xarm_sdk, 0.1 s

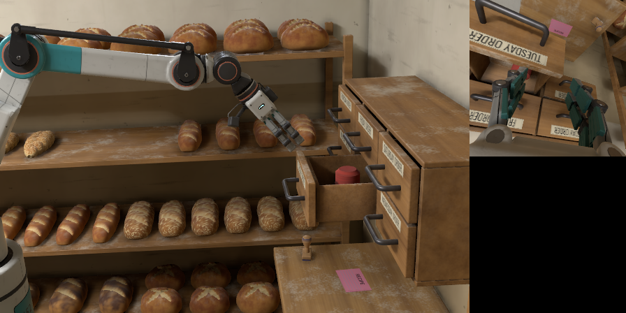R 876 85 488, 62 10 -78, -17 99 0, 75. Camera 728 -1411 958, 0 95 -33, 100 -2 -5
arm.set_servo_cartesian([876.3, 85.3, 487.8, 179.9, 38.9, -170.6])
arm.set_gripper_position(531)

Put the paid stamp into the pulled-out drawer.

arm.set_servo_cartesian([846.8, 118.8, 459.4, 179.7, 38.4, -172.2])
